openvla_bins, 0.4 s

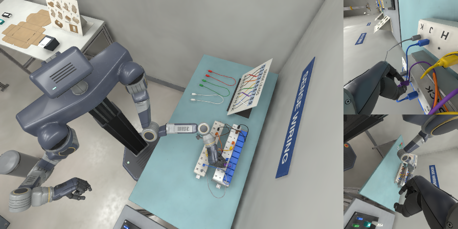R -391 359 856, 56 63 54, 58 -76 29, 14, tips 15 26 124, 15 68 125, 6 43 74, -10 40 66, -22 39 59. L 291 278 1045, 83 52 22, 43 -84 33, 1, tips 17 -35 124, 17 -56 126, 7 -45 63, -10 -43 56, -22 -42 51. Base. Camera 1222, -12 -43 -89

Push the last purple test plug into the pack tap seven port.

128 128 128 128 128 128 38 128 128 128 128 128 128 128 128 128 128 128 128 128 128 128 133 130 145 128 128 128 0 129 119 122 130 136 121 128 128 128 128 128 128 128 128 128 128 128 128
